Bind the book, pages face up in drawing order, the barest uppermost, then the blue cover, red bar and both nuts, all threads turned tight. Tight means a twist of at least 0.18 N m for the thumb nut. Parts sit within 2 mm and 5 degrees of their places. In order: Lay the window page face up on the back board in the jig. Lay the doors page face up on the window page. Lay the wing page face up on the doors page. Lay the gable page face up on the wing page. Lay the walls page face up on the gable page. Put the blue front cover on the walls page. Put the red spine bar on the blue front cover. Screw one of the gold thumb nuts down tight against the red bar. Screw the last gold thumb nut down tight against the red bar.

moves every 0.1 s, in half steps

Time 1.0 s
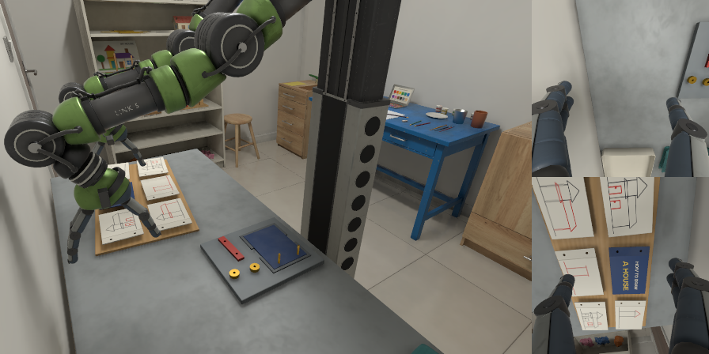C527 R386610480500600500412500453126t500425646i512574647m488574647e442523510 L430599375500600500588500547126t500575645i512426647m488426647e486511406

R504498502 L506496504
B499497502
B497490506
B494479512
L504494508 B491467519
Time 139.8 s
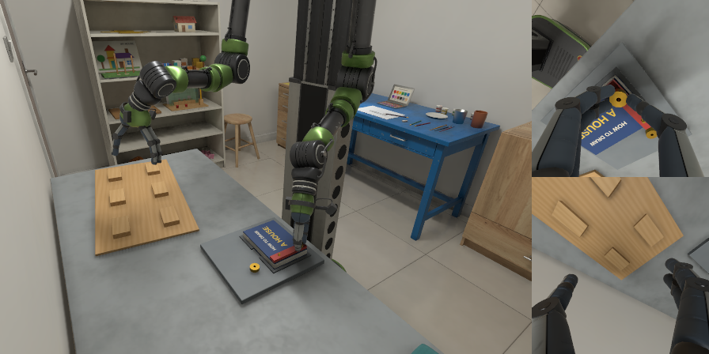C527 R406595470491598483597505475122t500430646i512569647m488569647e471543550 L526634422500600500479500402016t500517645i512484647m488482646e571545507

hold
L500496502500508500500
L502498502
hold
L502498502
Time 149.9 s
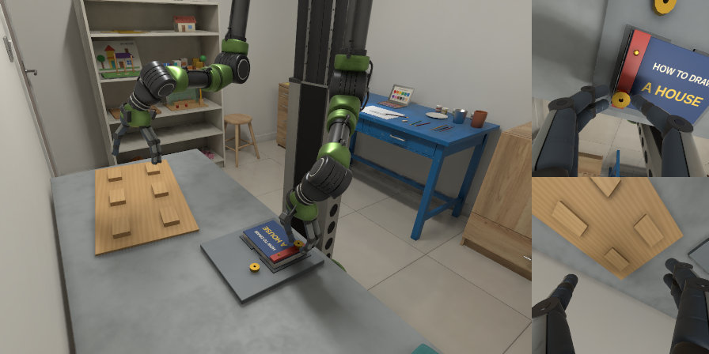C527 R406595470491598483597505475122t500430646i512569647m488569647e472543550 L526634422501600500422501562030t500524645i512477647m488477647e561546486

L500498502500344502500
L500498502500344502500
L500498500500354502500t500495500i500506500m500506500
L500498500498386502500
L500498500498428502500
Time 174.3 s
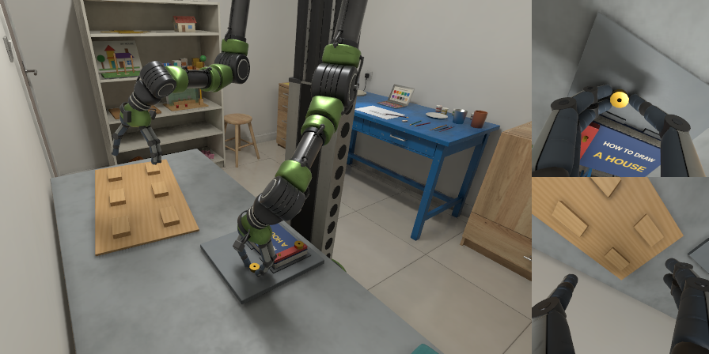C527 R406595470491598483597505475122t500430646i512569647m488569647e472543550 L497643408500600500415500553022t500520645i512481646m488482647e546539462

Lm500505500
Lt500501500i500505500m500500499
Li500505500
Lt500498499i500501500m500502499
Lt500494498i500501499m500505499
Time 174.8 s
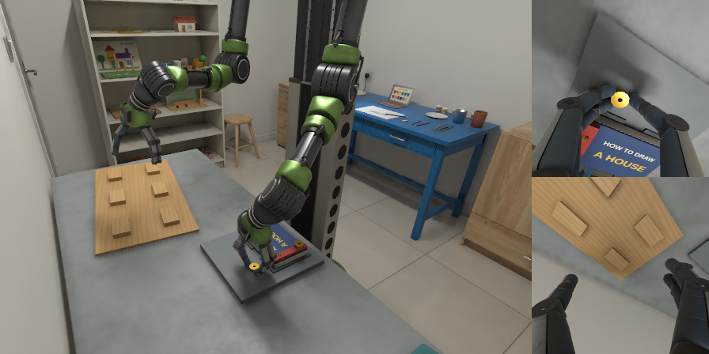C527 R406595470491598483597505475122t500430646i512569647m488569647e472543550 L497643408500600500415500553019t500520646i512485647m488482646e546539462

Li500500499m500504500
Lt500495499i500501499
hold
Li500503499m500504499
hold
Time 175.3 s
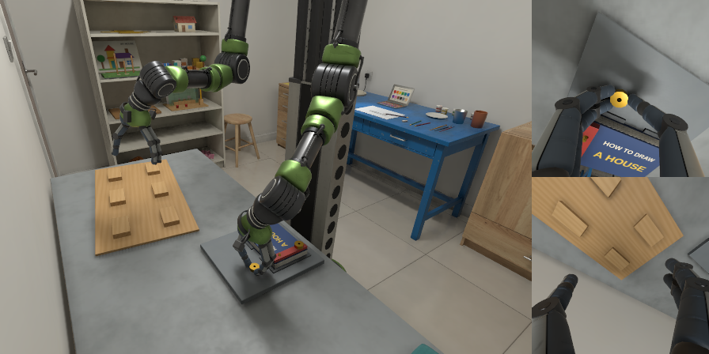C527 R406595470491598483597505475122t500430646i512569647m488569647e472543550 L497643408500600500415500553017t500518645i512484646m488483647e546539462

hold
L502484502m500505499
L502466504
L508442506500496500500
L515428511500488500500t500495499m500505498
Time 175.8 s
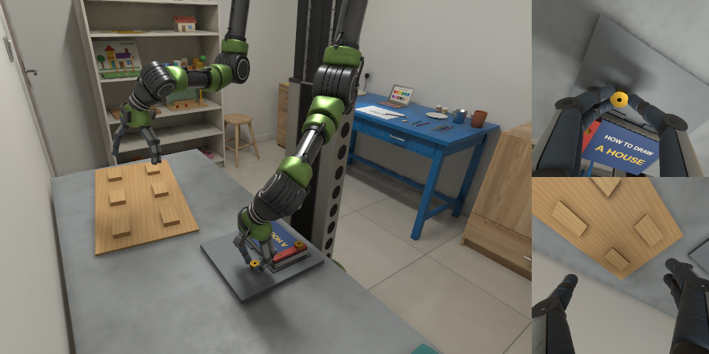C527 R406595470491598483597505475122t500430646i512569647m488569647e472543550 L497639408500600500415500553017t500518645i512484646m488483647e548540465

L521438515500456500500
L525458517500420500500
L527480517500390500500t500495498i500504499m500506498
L527490517500378502500
L527496519500374502500
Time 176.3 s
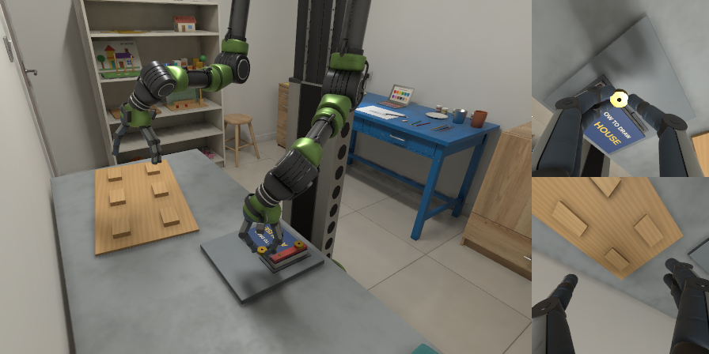C527 R406595470491598483597505475122t500430646i512569647m488569647e472543550 L501631410501600500401501512017t500518646i512484646m488484647e557545482

L527498519500374502500i500503499
L525498519500380502500
L523500517498390502500
L525504517498418502500
L527508519498448502500
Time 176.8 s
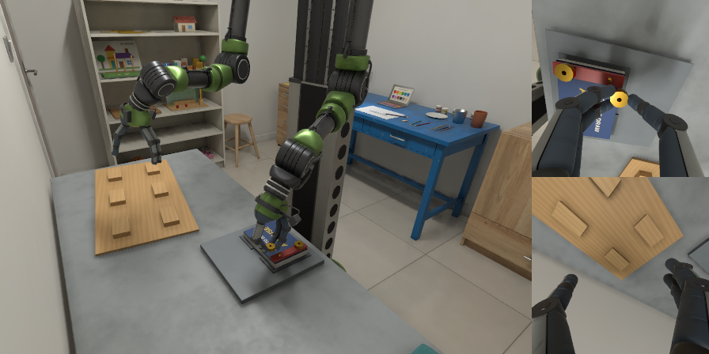C527 R406595470491598483597505475122t500430646i512569647m488569647e471543550 L507631414500600500428500431017t500518645i512484646m488484647e564546494

L523508515
hold
hold
hold
hold
L502500500
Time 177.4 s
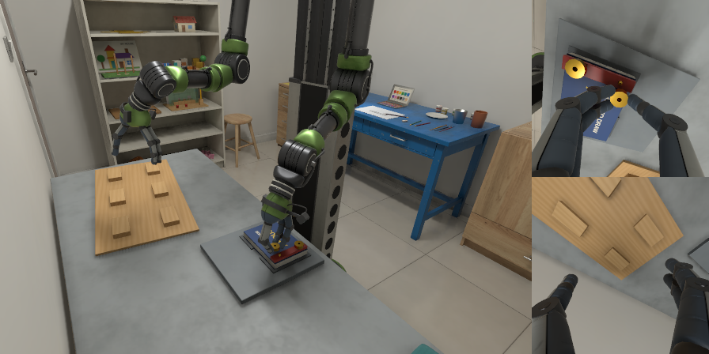C527 R406595470491598483597505475122t500430646i512569647m488569647e471543550 L510632416500600500435500424017t500518645i512484646m488484647e565546497

L506500498
L510500494
L512500493
L512500491
L512500491
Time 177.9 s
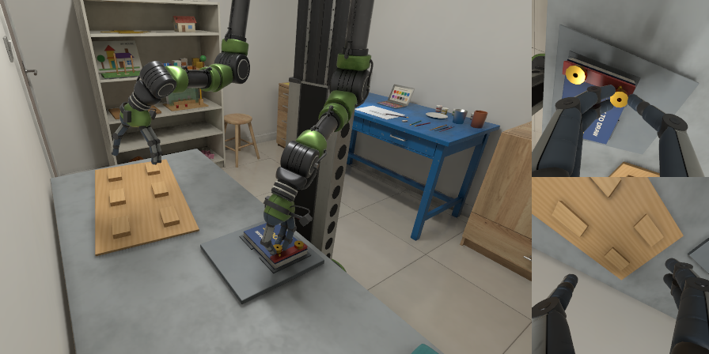C527 R406595470491598483597505475122t500430646i512569647m488569647e471543550 L512632414500600500435500424017t500518645i512484646m488484647e565546497

L514500491
L512502493
L508504498
L502506500
L500510500
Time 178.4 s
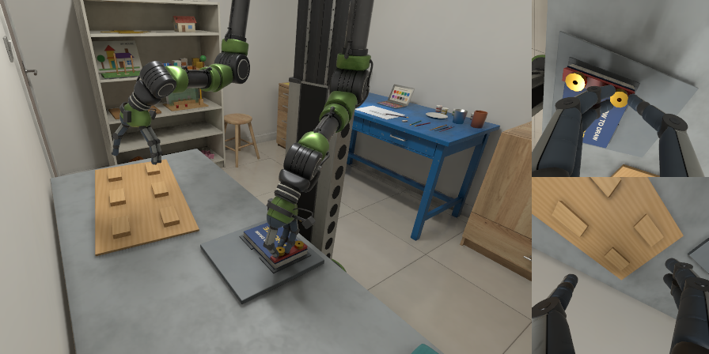C527 R406595470491598483597505475122t500430646i512569647m488569647e471543550 L513633413499600500435500424017t500518645i512484646m488484647e565546496

L500510500
hold
L502498502
hold
hold
hold
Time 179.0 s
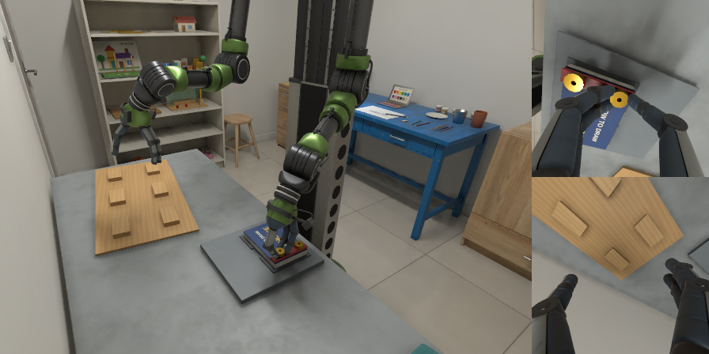C527 R406595470491598483597505475122t500430646i512569647m488569647e471543550 L513634413500600500435500424016t500518645i512484646m488484647e564546496

hold
hold
L500498502500512500500t500496499i500502499m500505498
L500498502500528500500t500495499i500503499m500506498
L502500504500556498500
L502500502500580500500
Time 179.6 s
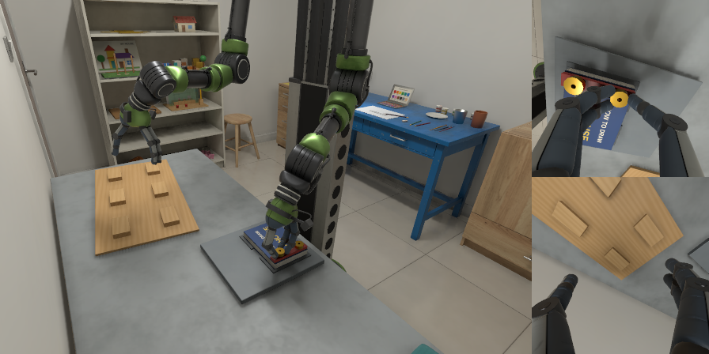C527 R406595470491598483597505475122t500430646i512569647m488569647e471543550 L513634413500600500429500429017t500518646i512484646m488484646e564546495

L500500504500602500500t500494498
L500498504500624502500t500493498m500506498
L500498504500642502500t500492497i500503499
L500498504500654502500t500491497i500504499m500507497
L500498504500660502500
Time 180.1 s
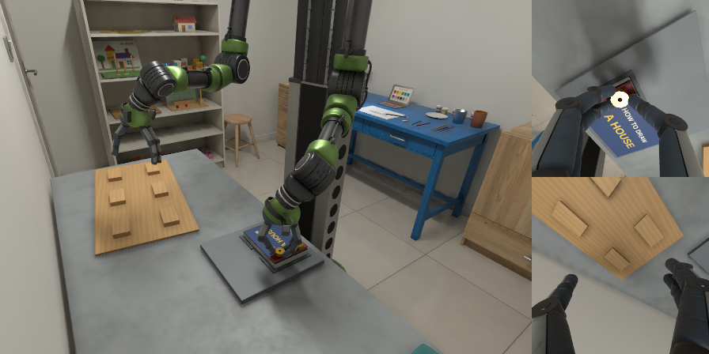C527 R406595470491598483597505475122t500430646i512569647m488569647e471543550 L513634413501600499401501510016t500518645i512485646m488485646e560546486

L502498504502660502500
L502498504502660500500
L502498504502660500500
L504498504502660500500
L504498504502660498500
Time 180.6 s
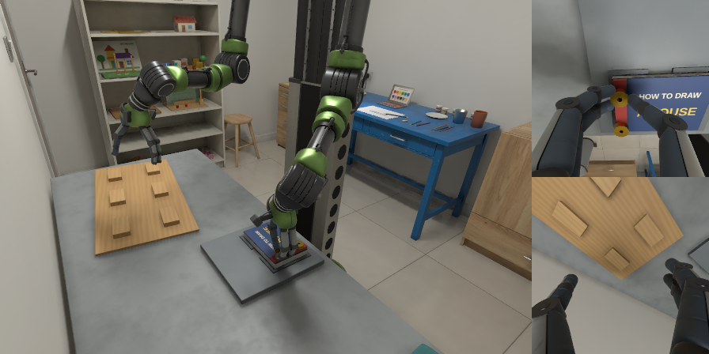C527 R406595470491598483597505475122t500430646i512569647m488569647e472543550 L513634413500600499456501590016t500518645i512485646m488485646e552542469

L504498504502658498500
L504498504502658498500
L504498502502658498500
L504498502500658498500
L504498502500660498500
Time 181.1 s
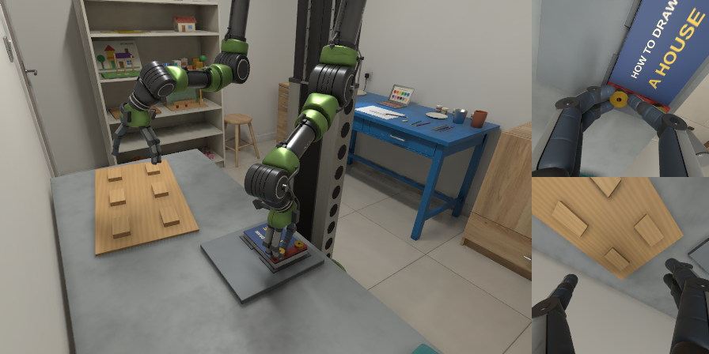C527 R406595470491598483597505475122t500430646i512569647m488569647e472543550 L514634413499600500569501573016t500517645i512484646m488485646e545540466

L504498502500660498500
L502498500500660498500
L502498500498660498500t500493498i500506498m500508497
L502498500498660498500
L502498500498660500500
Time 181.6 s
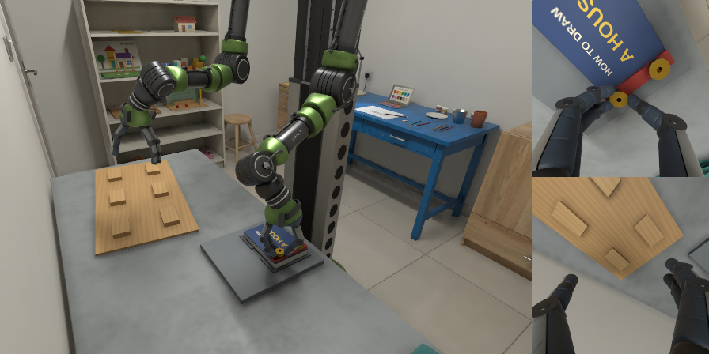C527 R406595470491598483597505475122t500430646i512569647m488569647e472543550 L514634413499600501596501470016t500517645i512484646m488484646e549544478

L500498500498660500500
L500498502498660500500
L500498502498656500500
L500498502496642502500
L500498502496626502500
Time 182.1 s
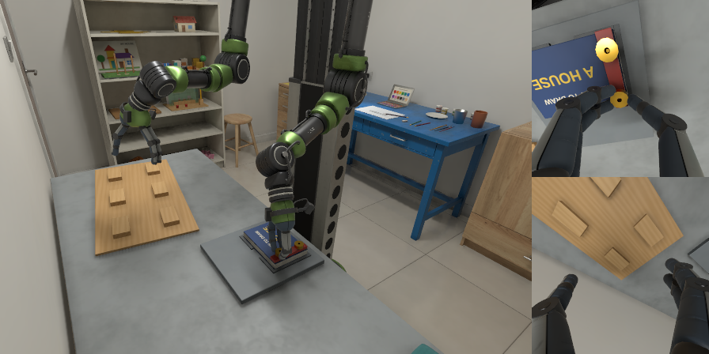C527 R406595470491598483597505475122t500430646i512569647m488569647e472543550 L513634413501600502518502402016t500518646i512485646m488485646e561546491

L500498502496608504500
L500496500496584502500
L502496500498560504500
L502496500498534502500
hold
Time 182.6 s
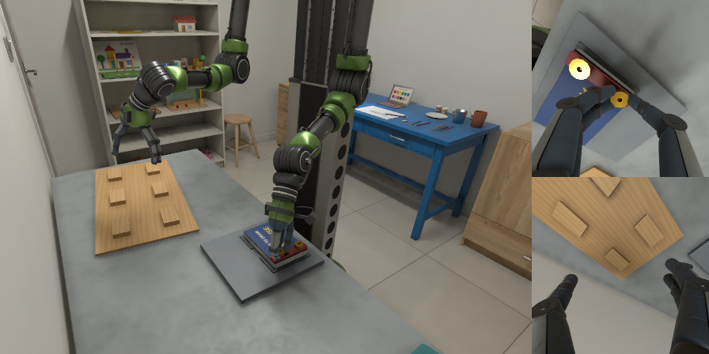C527 R406595470491598483597505475122t500430646i512569647m488569647e471543550 L513634413501600500463500407016t500518646i512485646m488485646e565546496

hold
hold
hold
L500498502502488502500t500494498i500503499m500505499
L500498502502472502500t500498500i500501500m500501500
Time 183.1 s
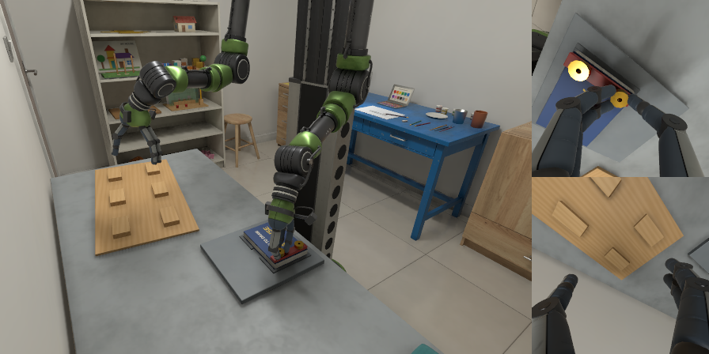C527 R406595470491598483597505475122t500430646i512569647m488569647e471543550 L513634413501600500461500408016t500518646i512485646m488485646e565546496

L500498502502444502500t500501500i500499500m500499500
L500498502500420502500t500502500i500497500m500498500
L500498502498402502500t500503500i500496500m500497500
L500498500498382500500t500504500i500494500m500495500
L502498500498364500500t500504499i500494500
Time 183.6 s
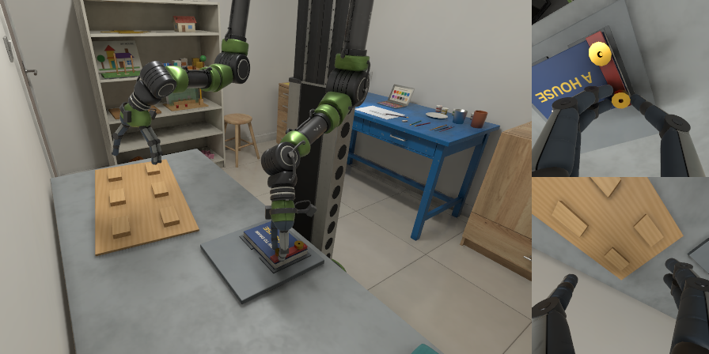C527 R406595470491598483597505475122t500430646i512569647m488569647e472543550 L513634413500600501521501402025t500523646i512481646m488481646e562546492

L502498500498350500500m500496500
L502498500498344500500t500501499
L500496500500342500500
L500496502500342500500
L500496502502342500500
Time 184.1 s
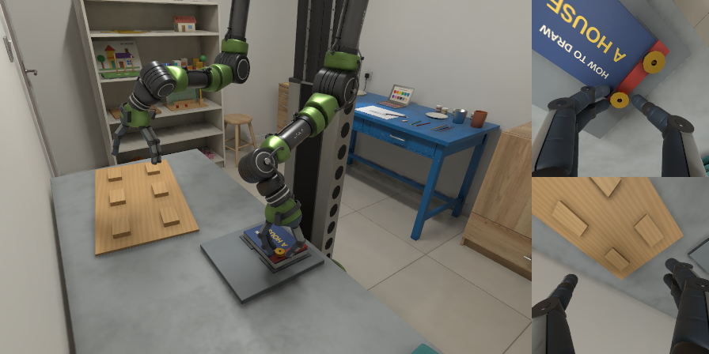C527 R406595470491598483597505475122t500430646i512569647m488569647e471543550 L513634413499600499596501472030t500525645i512477646m488478646e551544480

L500498504502342500500
L500498504504342500500
L500498504504344500500
L500496502504344500500
L500496502502344500500
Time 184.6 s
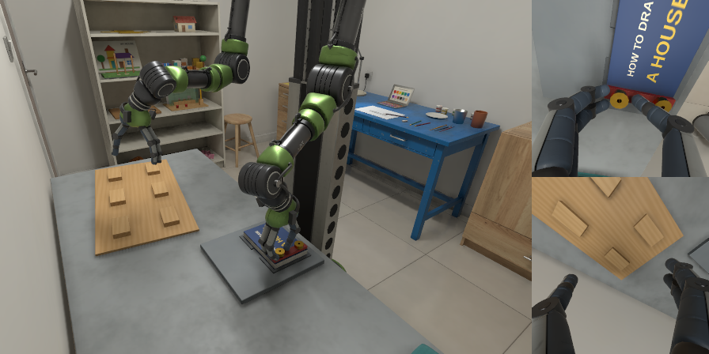C527 R406595470491598483597505475122t500430646i512569647m488569647e472543550 L513634414499600499569501573030t500525645i512477646m488478646e544540467

L500496502502342500500
L500498504502342500500
L500498502502344502500
L500498504502344502500
L500498502500344502500
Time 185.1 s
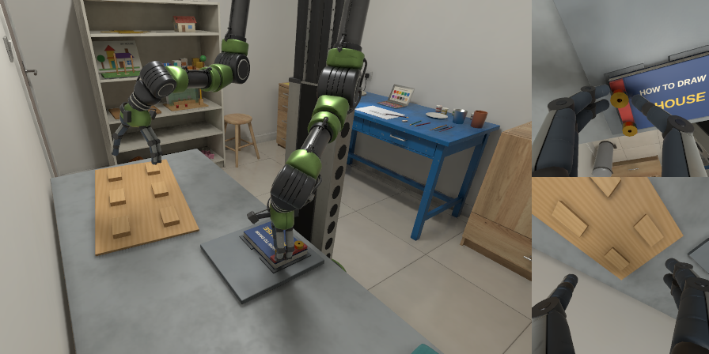C527 R406595470491598483597505475122t500430646i512569647m488569647e472543550 L513634413500600499467501594030t500525645i512477646m488478646e551541467

L500498502500342502500
L500498502500342502500
L500498502500342502500
L500498502500344502500
L500498502500350502500t500497500i500504500m500503500
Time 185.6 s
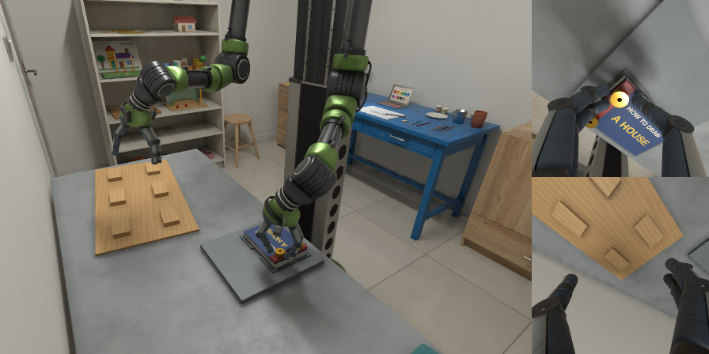C527 R406595470491598483597505475122t500430646i512569647m488569647e472543550 L513634413501600501401501514030t500525645i512477646m488478646e559545483

L500496502498380502500t500496500m500504500
L498496500498420502500t500496500i500504500
L498498500498468502500t500496500i500504500m500504500
L500500500498510500500t500496500i500504500m500504500
L502500502498564500500t500496500i500504500m500504500
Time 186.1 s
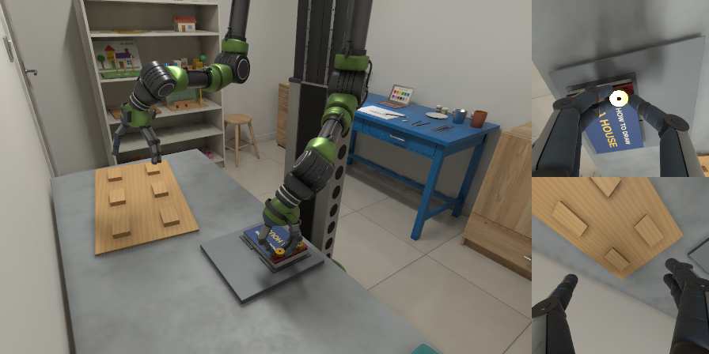C527 R406595470491598483597505475122t500430646i512569647m488569647e471543550 L513634413500600500403500475019t500519645i512482647m488483646e562546491

L502500502498608500500t500498500i500499500m500499500
L502500504500640500500t500498499i500502499m500501499
L500500504500652500500t500494498i500504499m500503499
L500498504502656500500t500492497i500507498m500506498
L502496504502658500500
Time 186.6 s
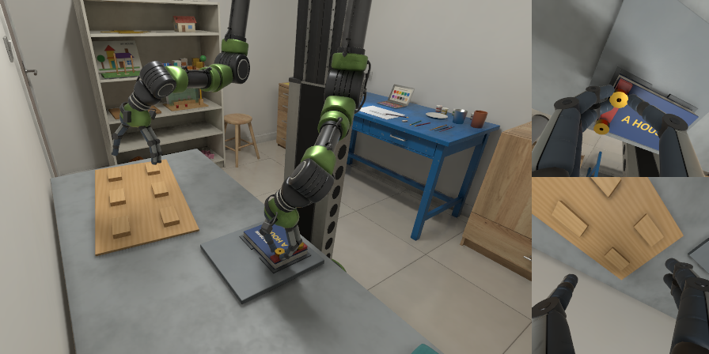C527 R406595470491598483597505475122t500430646i512569647m488569647e471543550 L513635414500600499417501556017t500517645i512483646m488484646e557544478

L502496504502658500500t500493498i500506498m500506499
L502496502502658500500
L502496502502656498500
L502496502502656498500m500505498
L502496502502658498500
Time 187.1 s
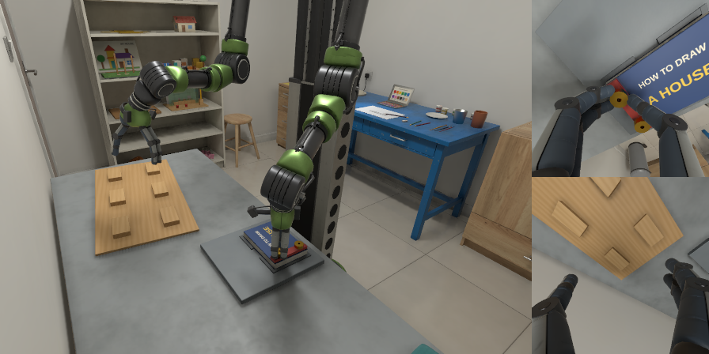C527 R406595470491598483597505475122t500430646i512569647m488569647e472543550 L513635414499600499523501597016t500517645i512484646m488485646e548540465

L502496502500658498500
L502496502500658498500
L502496502500658498500
L502496502500658498500
L502496502500656498500
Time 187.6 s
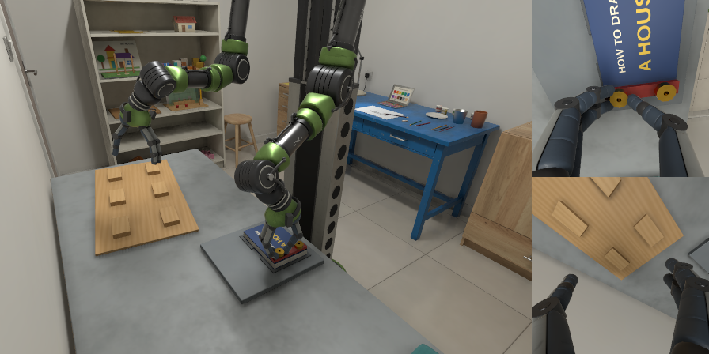C527 R406595470491598483597505475122t500430646i512569647m488569647e472543550 L513634413499600500597501524016t500517645i512484646m488485646e545541469

L502496500498656498500
L502498500498656498500
L500498500498658500500
L500496502498658500500
L500496502498658500500
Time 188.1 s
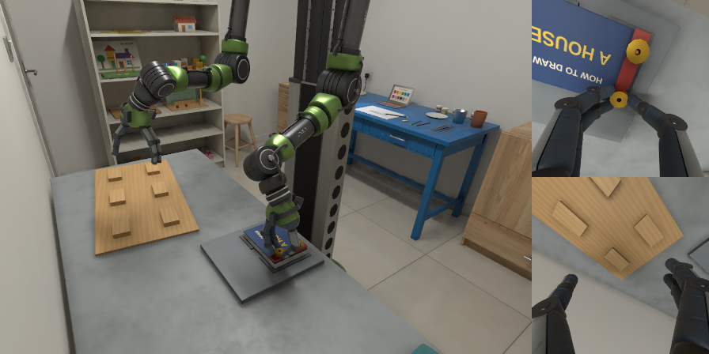C527 R406595470491598483597505475122t500430646i512569647m488569647e472543550 L513635413500600501566501425016t500517645i512484646m488485646e554545483

L500496502496656500500
L498498502496642502500
L500498502498626502500
L500498502498608502500
L500496500498586502500
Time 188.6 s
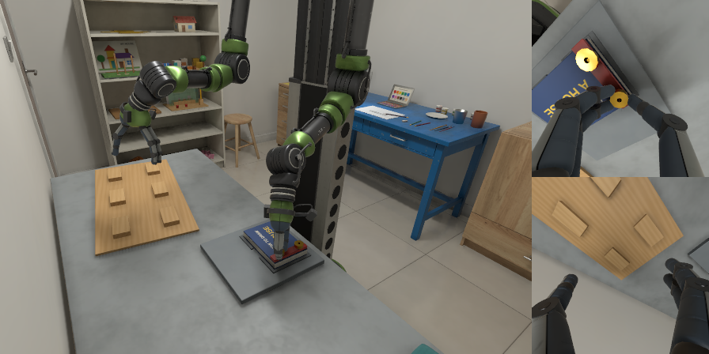C527 R406595470491598483597505475122t500430646i512569647m488569647e472543550 L513634413501600501480501402016t500517645i512484646m488485646e563546494

L500496500496562504500
L500496500498536504500
hold
hold
hold
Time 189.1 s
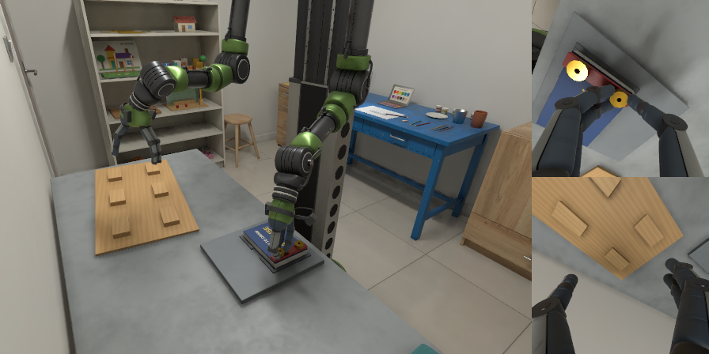C527 R406595470491598483597505475122t500430646i512569647m488569647e471543550 L513634413500600500459500409016t500517645i512484646m488485646e565546496

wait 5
L500496504
hold
hold
hold
L502498502500488500500t500495498i500504499m500504499
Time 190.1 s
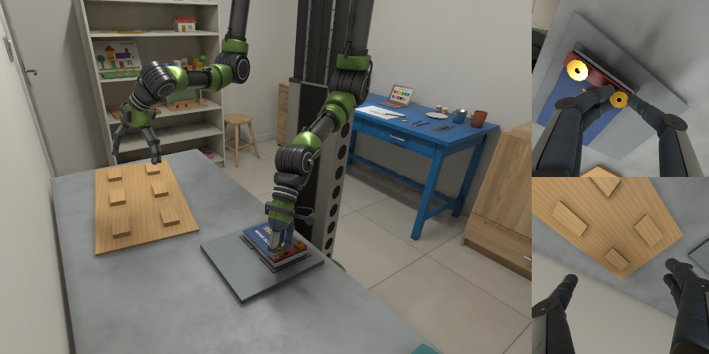C527 R406595470491598483597505475122t500430646i512569647m488569647e471543550 L513634413500600500460500409016t500517645i512484646m488485646e565546496

L502498502500472500500t500498500i500501500m500501500
L502498502500444500500t500501500i500499500m500499500
L502498502500420500500t500502500i500498500m500498500
L502498502500400500500t500503500i500496500m500497500
L502498502500378500500t500503500i500495500m500495500
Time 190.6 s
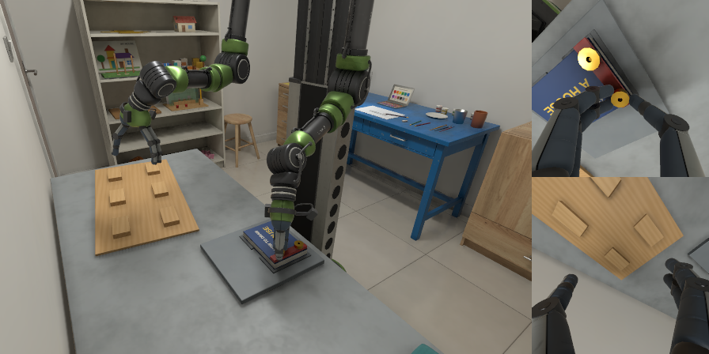C527 R406595470491598483597505475122t500430646i512569647m488569647e471543550 L513634413500600501497501400021t500521646i512482646m488483646e563546494

L502498500498360500500t500503500
L502496500498348498500t500502499
L502496498498344498500
L500496500500344498500t500501500i500499500m500499500
L500498502500344500500m500499500
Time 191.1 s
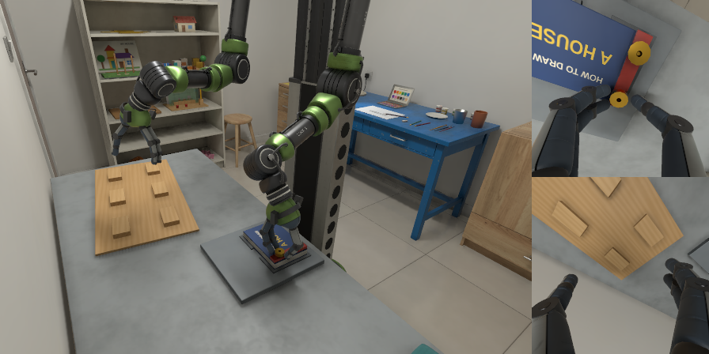C527 R406595470491598483597505475122t500430646i512569647m488569647e471543550 L514634413499600500583500445028t500524645i512478647m488478646e553545482

L500498504502342500500i500499500m500499500
L502498506502342500500
L502496504504342500500
L500496504504344500500
L500498502502344500500
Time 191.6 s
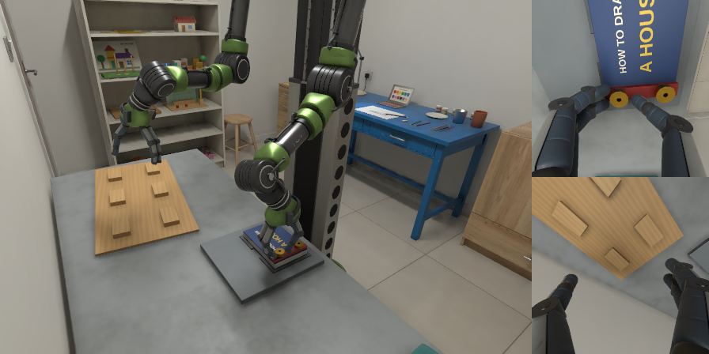C527 R406595470491598483597505475122t500430646i512569647m488569647e472543550 L513634414499600499587501549030t500524646i512477647m488478646e545541468

L500498504502344500500
L500498504502344500500
L500496504502342502500
L500498502502342502500
L500498502502342502500
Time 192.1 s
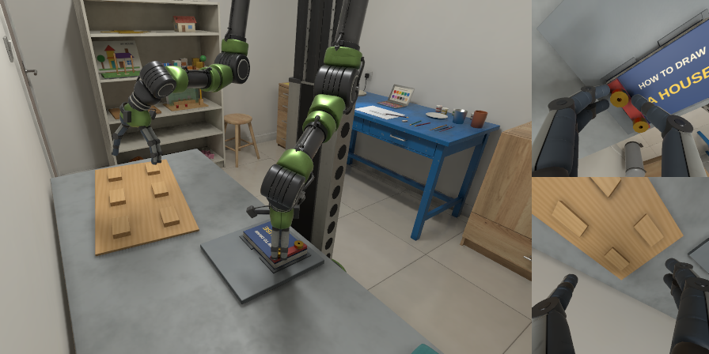C527 R406595470491598483597505475122t500430646i512569647m488569647e472543550 L513634414500600499497501600030t500524646i512477647m488478646e549541466

L500498502502344502500
L500498502502344502500
L500498502500344502500
L498498502500344500500
L500498502500342500500
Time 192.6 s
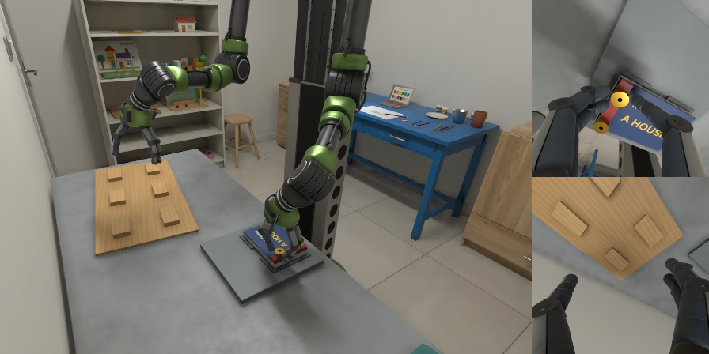C527 R406595470491598483597505475122t500430646i512569647m488569647e472543550 L513634413501600500410501543030t500524646i512477647m488478646e558545480

L500498502500352502500t500495500i500505500m500504500
L500496502498382502500
L500496500496424502500t500495500i500505500m500504500
L498498500496472502500i500505500m500504500
L500500502498516500500t500501500i500505500m500504500
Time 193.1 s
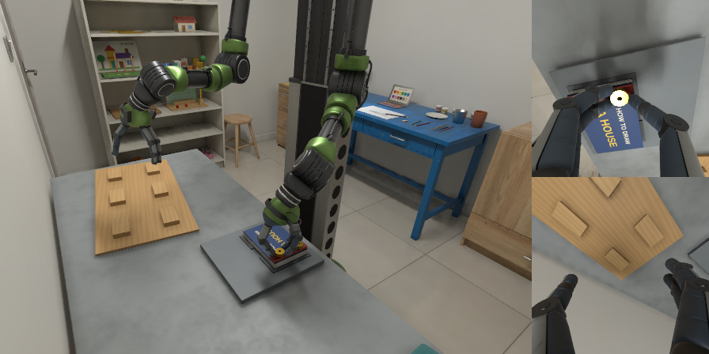C527 R406595470491598483597505475122t500430646i512569647m488569647e471543550 L513634413500600500404500470020t500519646i512482647m488482646e562546492

L500500502500568500500t500501500i500505500m500504500
L502500502500612498500t500499500i500501500m500501500
L500498502500642500500t500494498i500503498m500501499
L500498502500654502500t500491497i500505497m500503498
L500498504500658502500t500490497i500507497m500505498
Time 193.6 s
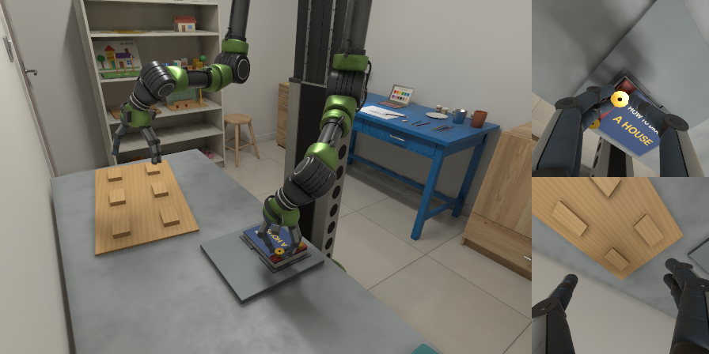C527 R406595470491598483597505475122t500430646i512569647m488569647e471543550 L513634413501600499408501539017t500518645i512484646m488484646e558545481

L502496504502658500500
L502496504502658500500
L502496504502656498500
L502496502502656498500
L502496502502656498500
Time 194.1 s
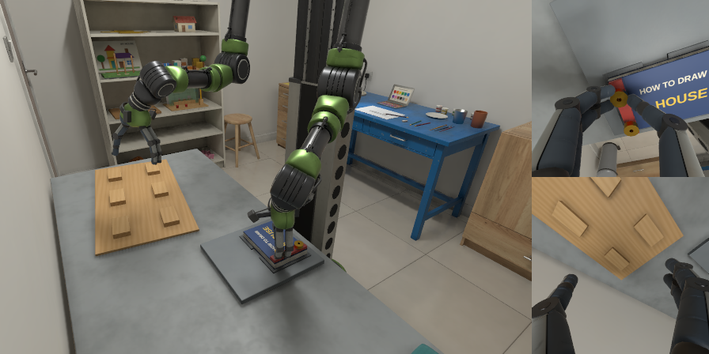C527 R406595470491598483597505475122t500430646i512569647m488569647e472543550 L513634414499600499493501600016t500517645i512484646m488485646e550541467

L502496502502658498500
L502496502502658498500
L502496502500658498500
L502496502500656498500t500494498
L502496502500656498500t500493497m500506498
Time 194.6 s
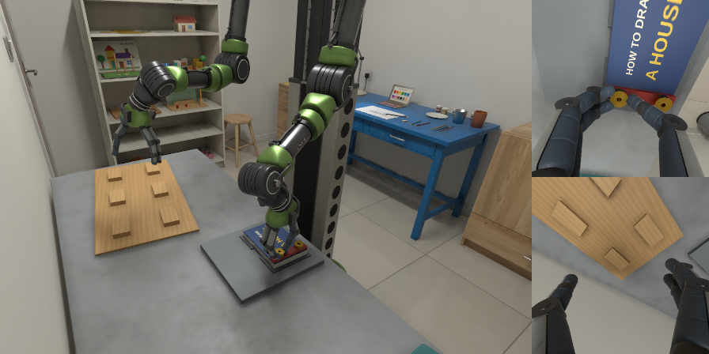C527 R406595470491598483597505475122t500430646i512569647m488569647e472543550 L513634413499600500585501552016t500517645i512484646m488484646e544540468

L502496502500656498500
L502496502498658498500
L502498502498658498500
L502498502498658498500
L500498502498658500500
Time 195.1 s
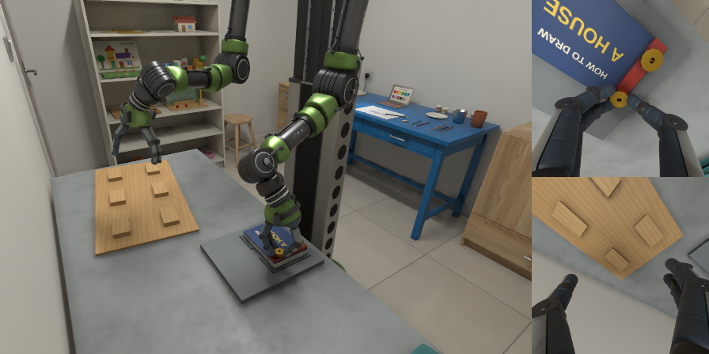C527 R406595470491598483597505475122t500430646i512569647m488569647e472543550 L513634413499600500591501458016t500517645i512484646m488485646e552544481

L500496502498658500500
L500496502498654500500
L500496502498638500500
L500496502498622502500
L500498502498606504500
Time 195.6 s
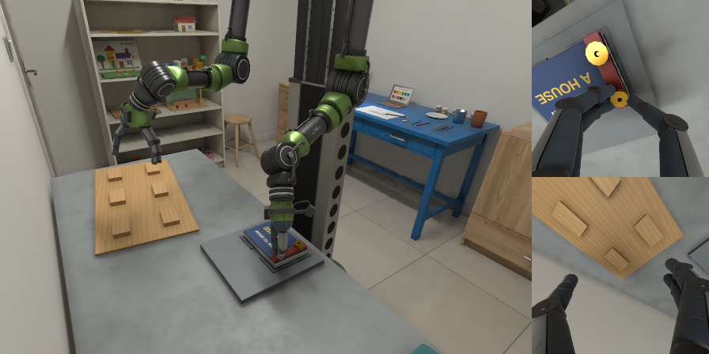C527 R406595470491598483597505475122t500430646i512569647m488569647e472543550 L513634413501600501500501400016t500518645i512485646m488485646e563546493

L500498500496584504500
L500498500496560504500
L500496500498534502500
L500496500
Lt500495499i500503499m500503499
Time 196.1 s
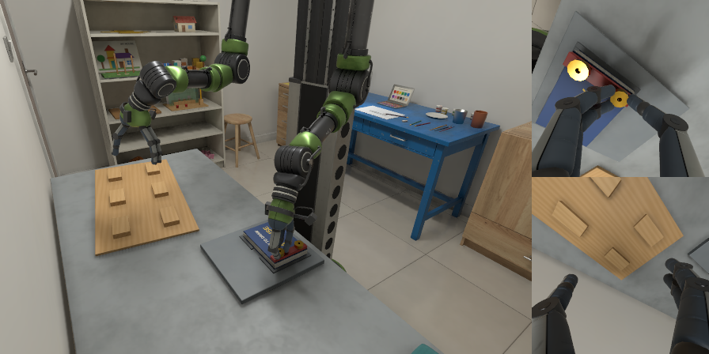C527 R406595470491598483597505475122t500430646i512569647m488569647e471543550 L513634413500600500460500408016t500518645i512485646m488485646e565546496

hold
hold
L500498502500498502500
L500496502500488502500t500498499i500502499m500502499
L502496502500472500500t500501500i500500499m500500499
